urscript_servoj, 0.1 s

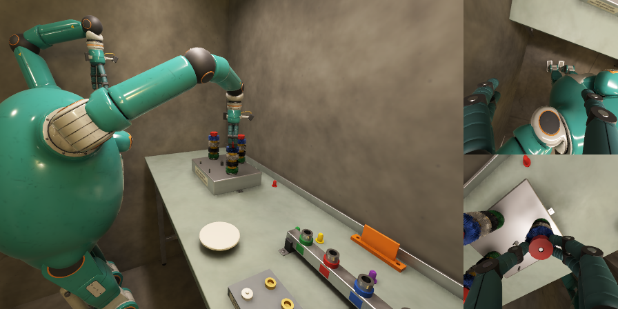R joints 124 44 -123 67 134 -73 166, 571 -176 216, 1 0 -100, -72 -69 -1, 31, tips 0 -26 146, 12 21 146, -12 24 146. L joints 35 137 20 119 -25 101 -45, 190 266 427, 0 0 -100, 0 -100 0, 126, tips 0 75 145, 12 -74 147, -12 -74 147. Torso joints 483. Base. Camera -78 -863 489, 65 69 -33, 74 -67 3
servoj([2.1700, 0.7659, -2.1416, 1.1607, 2.3427, -1.2759, 2.9049]) # right
rq_move(192) # right
set_thumb([0.000, -0.026, 0.146]) # right
set_index([0.012, 0.021, 0.146]) # right
set_middle([-0.012, 0.024, 0.146]) # right
servoj([0.6042, 2.3892, 0.3503, 2.0810, -0.4377, 1.7654, -0.7914]) # left
rq_move(0) # left
set_thumb([0.000, 0.075, 0.145]) # left
set_index([0.012, -0.074, 0.147]) # left
set_middle([-0.012, -0.074, 0.147]) # left
set_torso([0.483])
set_base([0.000, 0.000, 0.0000])

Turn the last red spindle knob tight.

servoj([2.1385, 0.7792, -2.0867, 1.1573, 2.3009, -1.2972, 2.5365]) # right
rq_move(181) # right
set_thumb([0.000, -0.029, 0.146]) # right
set_index([0.012, 0.025, 0.146]) # right
set_middle([-0.012, 0.028, 0.146]) # right
servoj([0.5935, 2.3922, 0.3509, 2.0814, -0.4385, 1.7599, -0.7954]) # left
set_torso([0.484])
set_base([0.000, 0.000, 0.0001])
